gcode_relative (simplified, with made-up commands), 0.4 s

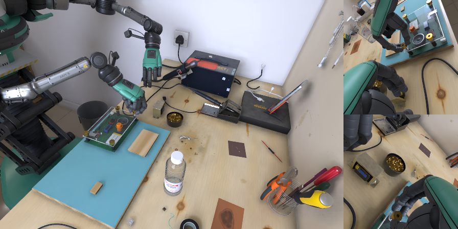R 588 102 74, 1 -1 -100, 95 31 0, 10, tips 15 33 124, 24 58 125, 7 58 124, -10 42 58, -21 41 52. L 556 261 105, 0 0 -100, -43 90 0, 28, tips 15 -25 125, 24 -68 125, 6 -69 126, -10 -40 66, -21 -39 60. Base. Camera 926 -399 558, -27 72 -64, 91 41 7

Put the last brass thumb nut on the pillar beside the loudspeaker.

T1 G91 G1 X0.3 Y0.2 Z-5.4 A0.0 B0.0 C0.0 S0.0
T2 G91 G1 X0.0 Y0.0 Z0.0 A0.0 B0.0 C0.0 S28.5
